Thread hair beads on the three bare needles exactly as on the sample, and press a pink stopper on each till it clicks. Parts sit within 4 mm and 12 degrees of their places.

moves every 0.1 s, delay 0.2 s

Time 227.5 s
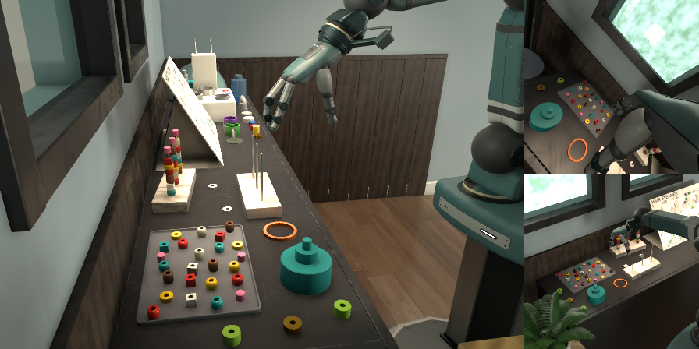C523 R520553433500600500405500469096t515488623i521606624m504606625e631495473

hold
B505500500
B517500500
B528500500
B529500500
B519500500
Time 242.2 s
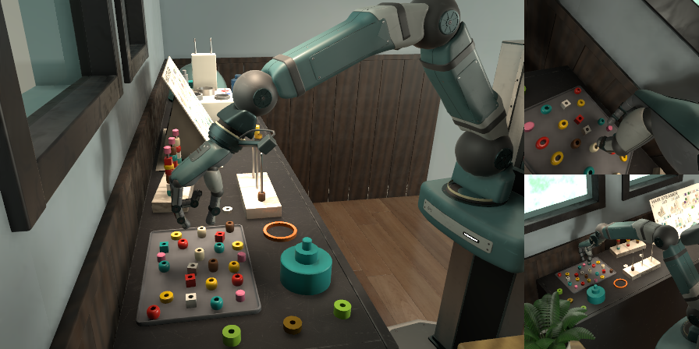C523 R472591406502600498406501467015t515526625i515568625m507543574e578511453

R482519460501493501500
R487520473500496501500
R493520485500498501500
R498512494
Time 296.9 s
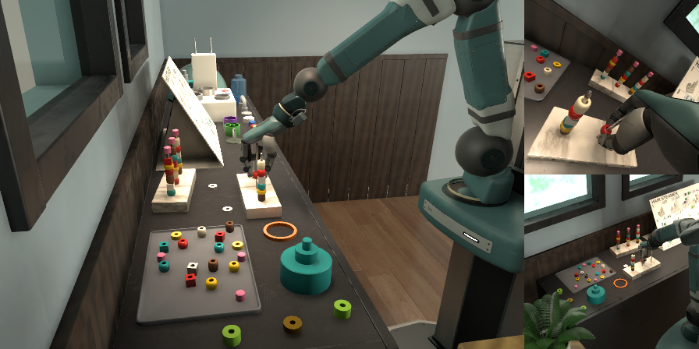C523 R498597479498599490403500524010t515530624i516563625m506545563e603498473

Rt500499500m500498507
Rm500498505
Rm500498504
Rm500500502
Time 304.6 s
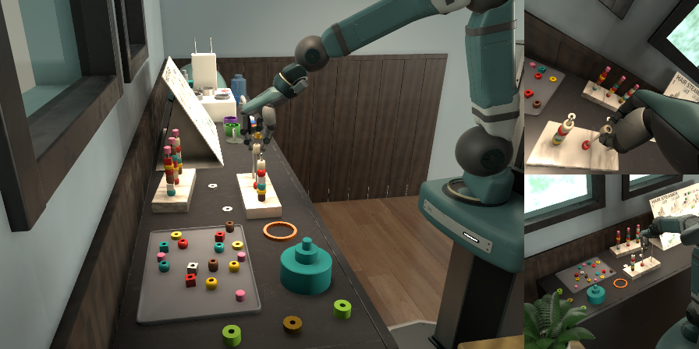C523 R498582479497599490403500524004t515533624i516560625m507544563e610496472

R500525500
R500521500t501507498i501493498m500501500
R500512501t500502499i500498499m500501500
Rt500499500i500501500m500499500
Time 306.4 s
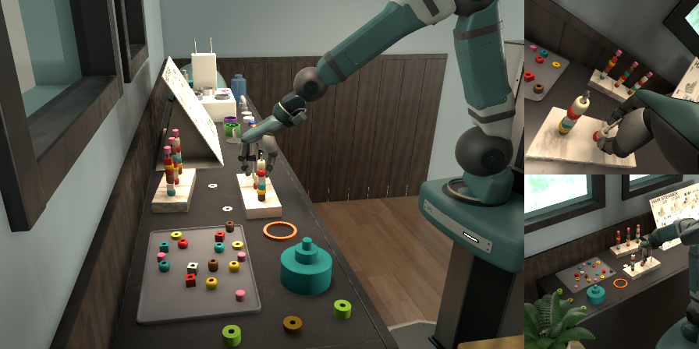C523 R498596479497599490403500524015t515526624i516568625m507543573e603498473

R500462499
R497462497500499499500
R493466492500497499500
R483484481501494500500
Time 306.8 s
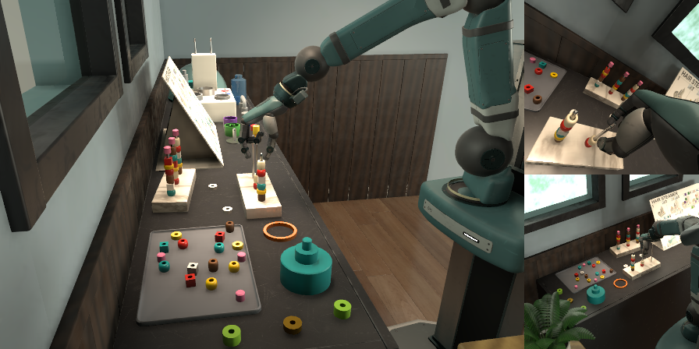C523 R498583479497599490403500524015t515526624i516568625m506543574e609496472

R474504470502491500500
R469517465502489500500
R469520464502489500500
R470521464502490500500
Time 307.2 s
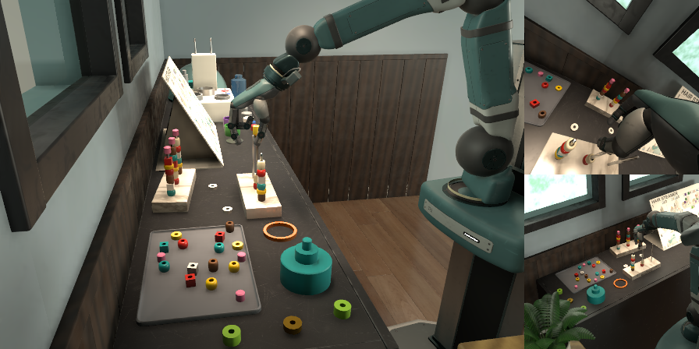C523 R491576472499600492401500516015t515526624i516568625m506543574e605497471

R469521463502490500500
R469521463502491501500
R470521463502491501500
R470521464502491501500
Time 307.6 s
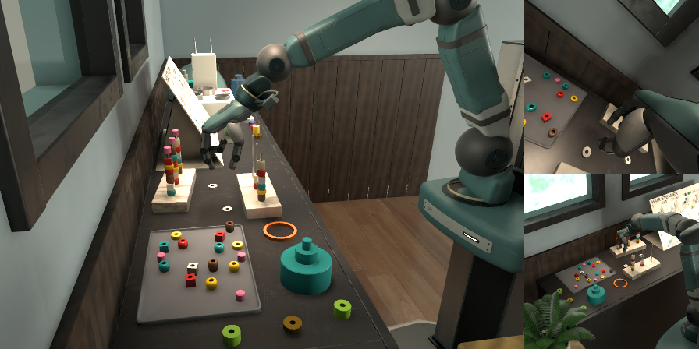C523 R478585457501600495400501500015t515526624i516568625m506543574e590502468

R471520465502492501500
R474521467501493501500
R477521472501494501500
R485521482501496501500
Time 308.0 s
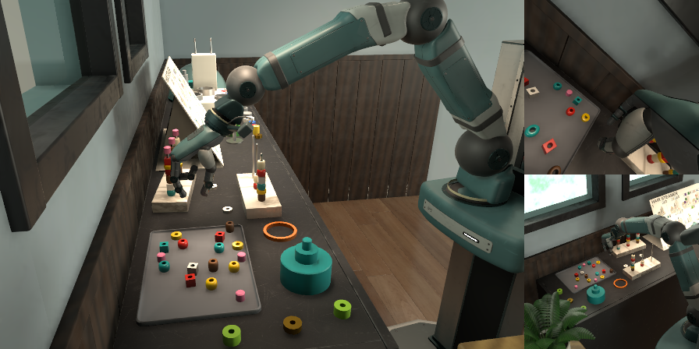C523 R465593442501600499401501487015t515526624i516568625m506543574e575511463

R493519490
R498510496500499501500
R499503499
hold
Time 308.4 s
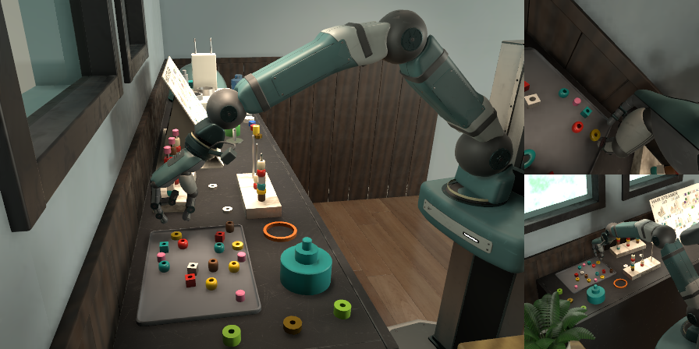C523 R458603433501600500402501480015t515526624i516568625m506543574e566519459

hold
R500505500
R500511500
R500513500
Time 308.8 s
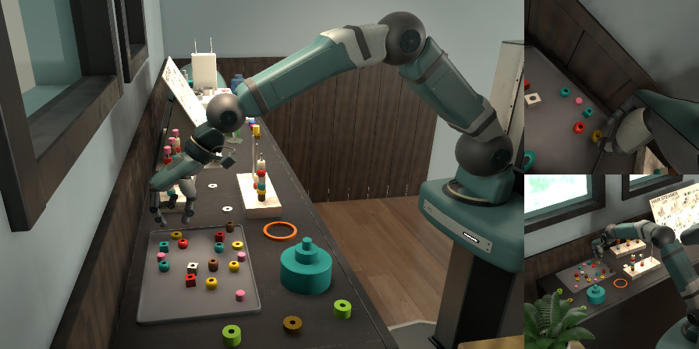C523 R458603433500600500402500480015t515526624i516568625m506543574e566519459

R500511501
R500509501
R500508500
hold
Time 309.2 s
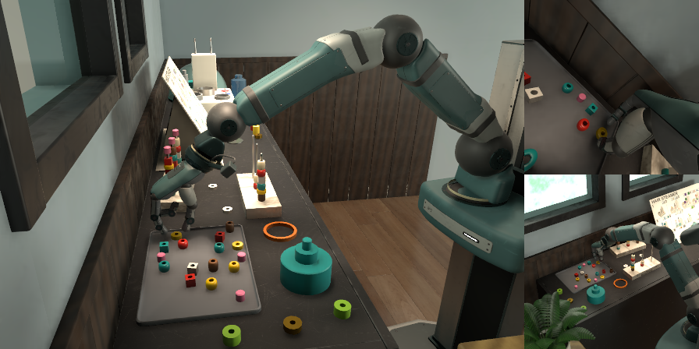C523 R457608433500600500402500480015t515526624i516568625m506543574e565521458

R500501500
Rt500504500i499495500
hold
Ri500495500
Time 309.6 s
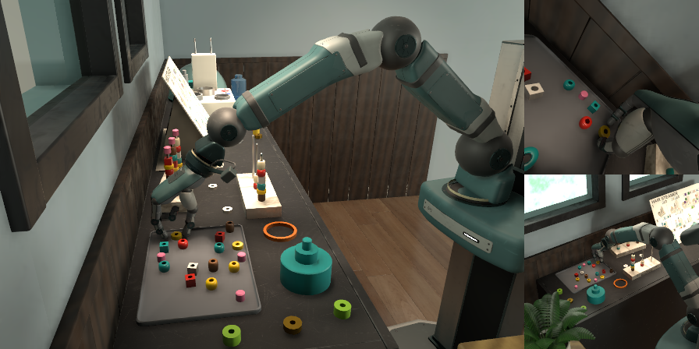C523 R457610433500600500402500480015t515526624i516568625m506543574e564522458

Rt500503501i501493500
Rt500503501i501493500
Rt500504500i501492499
Rt500503499i500495498
